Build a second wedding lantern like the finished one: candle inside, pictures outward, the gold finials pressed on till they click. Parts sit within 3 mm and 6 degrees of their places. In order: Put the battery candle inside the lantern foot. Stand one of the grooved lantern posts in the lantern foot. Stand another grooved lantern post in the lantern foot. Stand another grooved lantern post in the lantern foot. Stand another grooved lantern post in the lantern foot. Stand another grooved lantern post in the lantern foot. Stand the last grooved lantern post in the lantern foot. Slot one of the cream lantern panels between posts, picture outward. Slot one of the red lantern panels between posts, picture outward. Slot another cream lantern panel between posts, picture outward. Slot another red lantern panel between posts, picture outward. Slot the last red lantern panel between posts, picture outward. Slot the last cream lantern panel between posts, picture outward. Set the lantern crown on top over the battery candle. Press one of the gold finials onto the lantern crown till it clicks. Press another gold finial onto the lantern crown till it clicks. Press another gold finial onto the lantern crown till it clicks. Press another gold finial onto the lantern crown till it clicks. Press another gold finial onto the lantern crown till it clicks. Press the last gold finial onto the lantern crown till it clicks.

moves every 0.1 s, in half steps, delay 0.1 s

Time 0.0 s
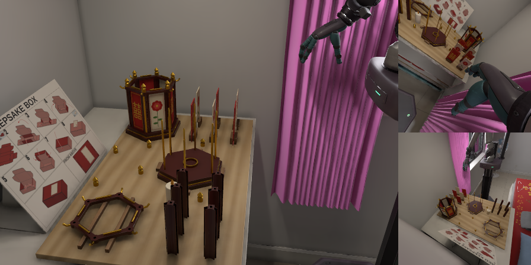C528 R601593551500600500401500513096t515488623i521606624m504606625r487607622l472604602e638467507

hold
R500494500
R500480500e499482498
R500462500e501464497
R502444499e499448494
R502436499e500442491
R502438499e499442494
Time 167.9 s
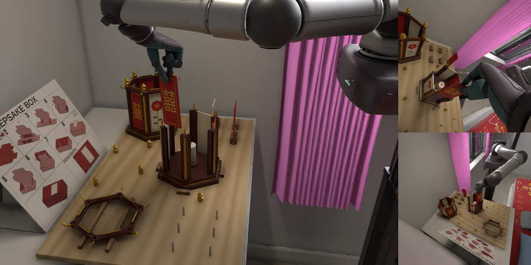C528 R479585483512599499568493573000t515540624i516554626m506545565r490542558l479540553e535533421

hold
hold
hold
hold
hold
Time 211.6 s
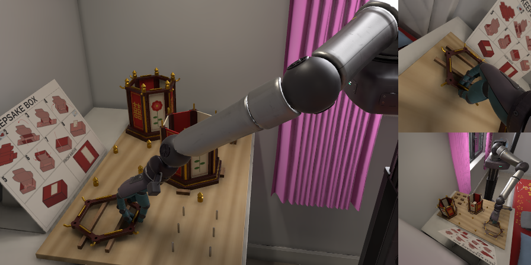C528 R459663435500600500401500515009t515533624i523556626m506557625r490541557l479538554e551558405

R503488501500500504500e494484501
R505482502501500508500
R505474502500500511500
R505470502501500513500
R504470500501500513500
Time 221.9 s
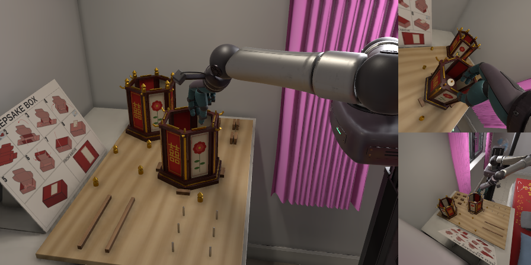C528 R500610480495599511464488593030t515525624i523569625m506569625r490540566l479539560e576550386

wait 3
R503500501
hold
hold
Rt500499500i500501500
Rt500493502i500508502m500493496
Rt500481502i497521502m499482482
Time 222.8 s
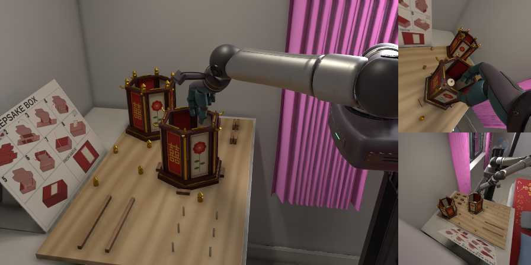C528 R500610480495599511464488593030t515524624i523569625m506569625r490540566l479539560e576552387

Rt500471500i494529500m499474462
Rt500471497i494527497m500481460
Rt500480497i494517496m501494472
Rm501499488
Rt500496499m501499494
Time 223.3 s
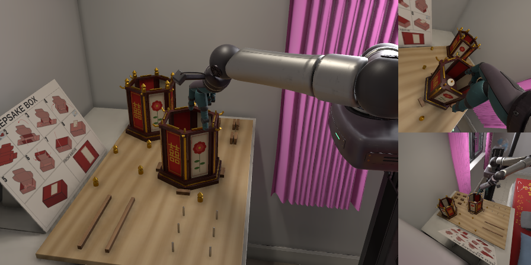C528 R500610480495599511464488593066t515492624i517603625m506543582r490540566l479539560e576552387

Rm500500495
R501494502t500509501i500491502
R496482506t500512502i500488502
R480472515500496500500t500514501i500484501
R450468535500488500500t500512500i500488500
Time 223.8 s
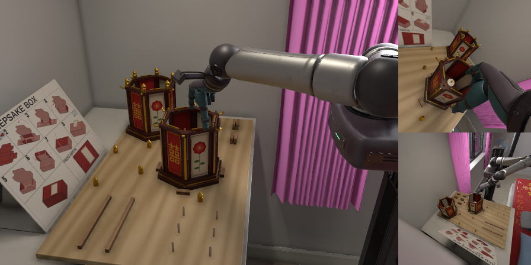C528 R499609480495599511464488593061t515495624i515598625m506544574r490540566l479539560e576551387

R416476557500482500500t500510500i500489500e421462554
R385492577498476501500t500511500i500488500e391464581
R366510587498472501500t500512500i500488500
R357524591498470501500t500510500i500488500
R355532592498468501500t500509500i500495500e382490624
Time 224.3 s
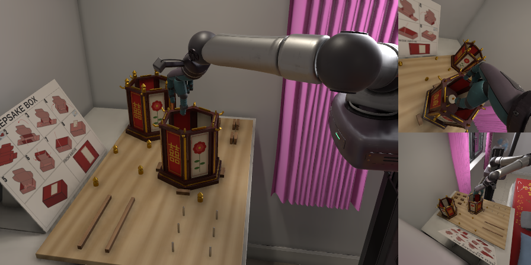C528 R482606491495599510453489587034t515512625i515578626m506544574r490540566l479539560e559545399

R358536593498468501500t500508500i500495500e389508630
R358542593499470503500t500502499i500494499r500501500e397522637
R359552592499470503500t500501500i500497500e407536641
R364566588499472503500t500505499i500494499l500500499
R374586582500472500500t501516497i501487497m500500497r500500498l500500497
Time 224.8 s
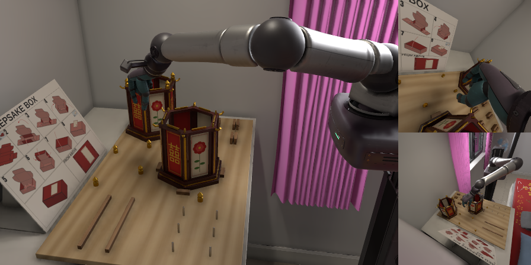C528 R452614509494600508435490575020t515521624i515569625m506544574r490540566l479539560e536546426

R389610571500476500500t500501500i500499500m500500501r500500501l501500500
R413632556499480503500t500498501i499504501m500500501l500500501
R439644540499486503500e470616601
R466638522e483606571
R484620509t500499500e495592544
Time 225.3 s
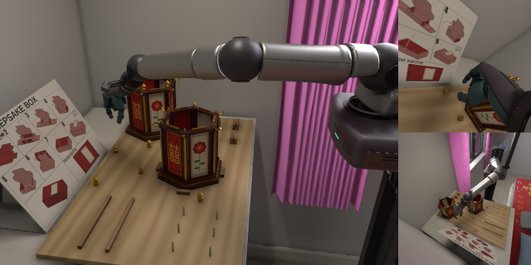C528 R430636524493600506424491564016t515525624i515568625m506544574r490540566l479539560e524564453

R496590502e499568527
R500558500
R503530501
hold
hold
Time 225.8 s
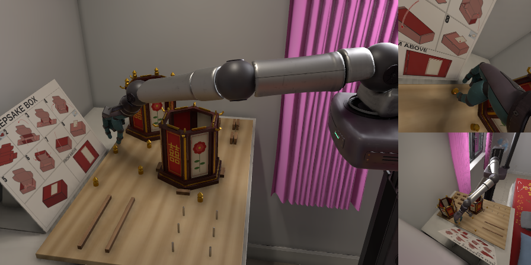C528 R427654525493600506423490563017t515524624i515569625m506544574r490540566l478539560e524577459

hold
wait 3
R504498498
hold
hold
hold
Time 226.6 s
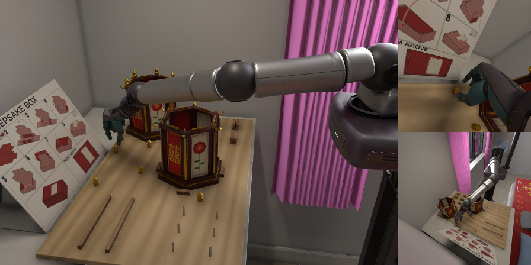C528 R427655524492600506423490563017t515524624i515569625m506544574r490540566l478539560e524577459

R503514501
R502530499
R502542499
R502540499500498500500
R503528501
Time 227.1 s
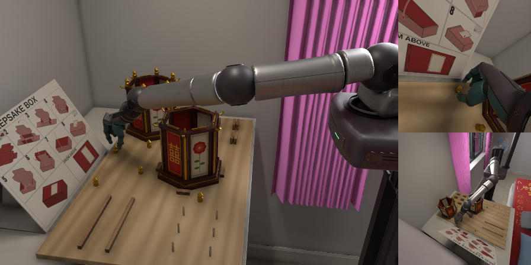C528 R427659524493600506423490563017t515524624i515569625m506544574r490540566l478539560e524580460

hold
hold
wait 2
Rt500506500i500495500
hold
Ri500494500
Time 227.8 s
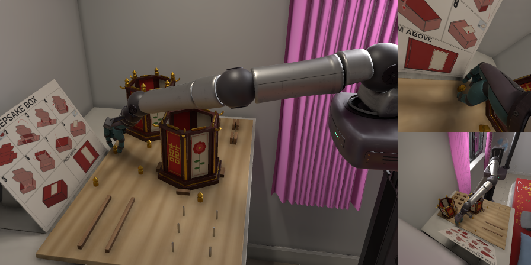C528 R427662524493600506422490562016t515525624i515568626m506544574r490540566l478539560e524582461

Rt500505500i500494500
Rt500504500i501494500
Rt500504500i501494500
Rt500505500i501494500
Rt500504499i500496499r500500499
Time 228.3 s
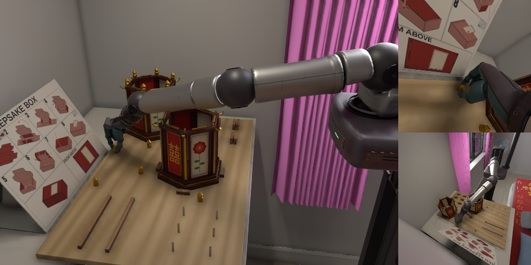C528 R427662524493600506422490562005t515532625i516560626m506544574r490540566l478539560e524582461

Rt501508497i501492497m500500498r500500497l501500498
Rt501512496i502488495m500500497
R504490498i502489496r500500497l501500497
R504474498t501512496i502489496m500500497r499500497l501500497
R502458499m500500497
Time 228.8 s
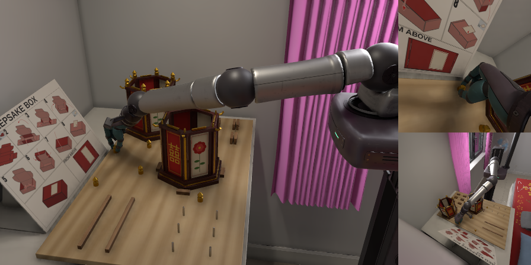C528 R427662524493600506422490562002t515533624i516557625m506544572r491540564l479539558e524582461

R503452501m500500497r500500497l500500498
R503460501m500500497r500500497l500500498
R503474501
Rm500500497r500501497l500501498
hold
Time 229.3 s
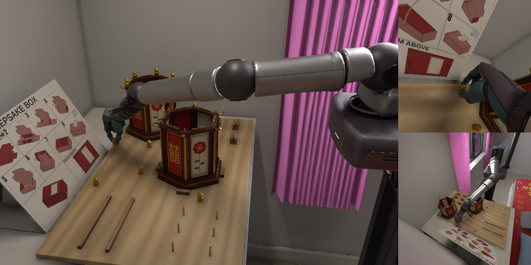C528 R427655524492600506422490562002t515534624i516557625m506544568r490540559l479539554e524576459

hold
Rt502512497m500500498r500501499l501499500
hold
hold
Rm500500499l501499501
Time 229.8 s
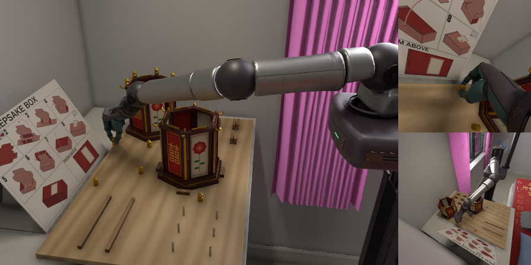C528 R427654524493600506422490562002t515534624i516557625m506544565r490542557l479539553e524576459

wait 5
R504482500
R509460500e501476487
R523422498500496500500
R545392498500492500500
R574372494500484500500e520346461
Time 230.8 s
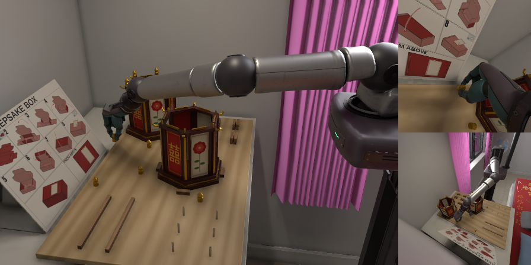C528 R428649524492600506422490562002t515534624i516557625m506544564r490542557l479539554e524572457

R603370492500478500500e539316470
R628380487500472500500e559302489
R644390485500470500500e578300509
R654402482501466497500e592314521
R661410484501466497500e603336525
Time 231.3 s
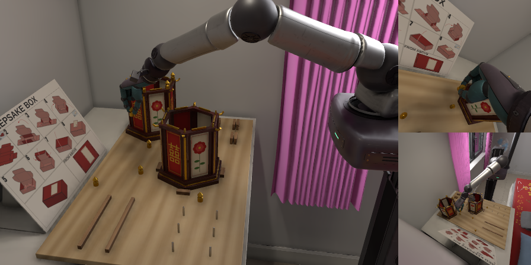C528 R448624522491599505414489549002t515534624i516557625m506544564r490542557l479539554e532534452

R665416482501464497500e606358523
R666424484500464500500e609380520
R656438486500466500500e601402517
R641458488500468500500e587426519
R608490492500476500500
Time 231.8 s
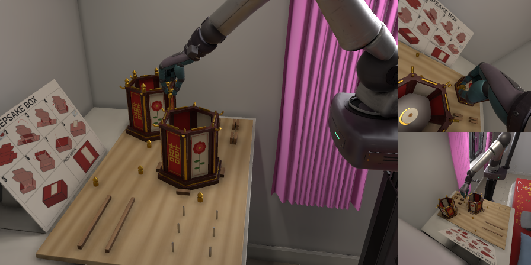C528 R477608519490599504405489529002t515534624i516557625m506544564r490542557l479539554e554504456

R577520497499484498500
R543538499499490498500
R520540500
R507526501
hold
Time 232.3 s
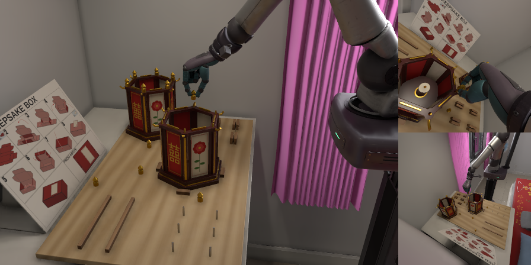C528 R496609517490599503402489515002t515534624i516557625m506544564r490542557l479539554e559500459

R505504502
hold
hold
hold
R503498501502502499500
R503500501
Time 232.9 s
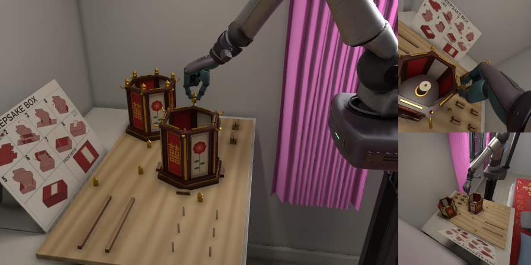C528 R496611517490599503402490515002t515534624i516557625m506544564r490542557l479539554e558501460

R503502501
R503504501503500501500
R503506501
R503508501
R503508501
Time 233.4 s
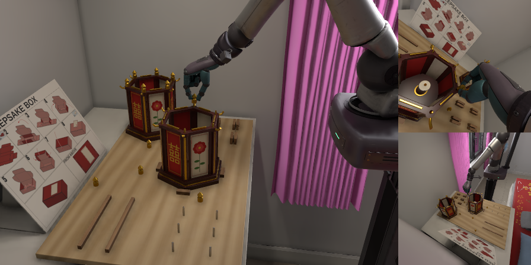C528 R496612518490599504402490515002t515534624i516557625m506544564r490542557l479539554e558501459

R503508501
R502508499
R502506499
hold
R503502501
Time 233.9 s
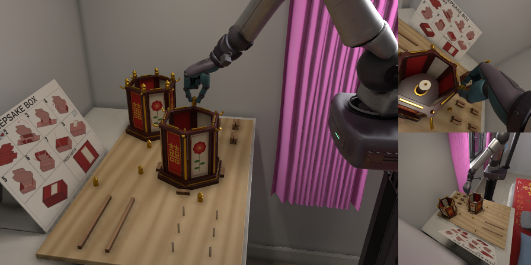C528 R496614517490599505402489515002t515534624i516557625m506544564r490542557l479539554e556502459

hold
hold
hold
Rt500506499i500495499m500499510r500499508l500500506
Rt502519493i503482492m500499508r500499506l500501504
R501504502t504532486i506470485m500500503r499500503l500502501
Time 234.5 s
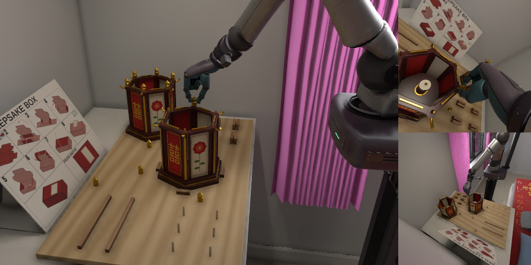C528 R496614518490599505402489515002t515534624i516558626m506544565r491541559l479538555e556503459

R500508500t504536482i507466480m500500497r499500497l501500497
R500514500l500500498
R500514500i507467481m500500497r500500497l500500498
R501514502t505534483m500500497r500501497l500500498
R501518502m500500497l500501498
